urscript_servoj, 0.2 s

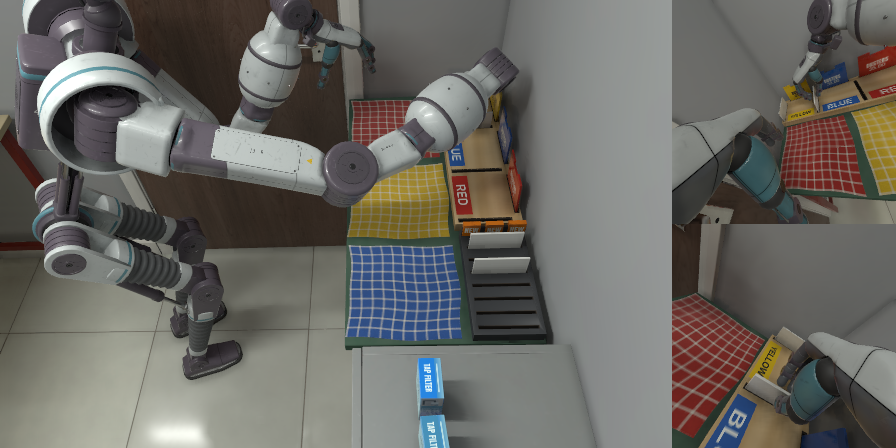R joints 95 29 -55 56 88 -70 -50, 940 -198 79, 1 0 -100, 43 90 0, 15, tips 21 40 153, 30 76 154, 6 76 154. L joints 55 -23 -16 122 -28 -115 1, 654 -28 202, 0 0 -100, -100 0 0, 119, tips 21 14 152, 30 -130 154, 6 -130 154. Torso joints 423. Base. Camera 192 -1179 1125, 20 59 -78, 91 -41 -8
servoj([1.6586, 0.5126, -0.9627, 0.9689, 1.5315, -1.2264, -0.8645]) # right
rq_move(223) # right
set_thumb([0.021, 0.040, 0.153]) # right
set_index([0.030, 0.076, 0.154]) # right
set_middle([0.006, 0.076, 0.154]) # right
servoj([0.9623, -0.4031, -0.2804, 2.1226, -0.4816, -2.0046, 0.0124]) # left
rq_move(0) # left
set_thumb([0.021, 0.014, 0.152]) # left
set_index([0.030, -0.130, 0.154]) # left
set_middle([0.006, -0.130, 0.154]) # left
set_torso([0.423])
set_base([0.000, 0.000, 0.0000])

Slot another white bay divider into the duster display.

servoj([1.6791, 0.5191, -0.9552, 0.9871, 1.5291, -1.2514, -0.8411]) # right
rq_move(209) # right
set_thumb([0.021, 0.037, 0.152]) # right
set_index([0.030, 0.079, 0.154]) # right
set_middle([0.006, 0.079, 0.154]) # right
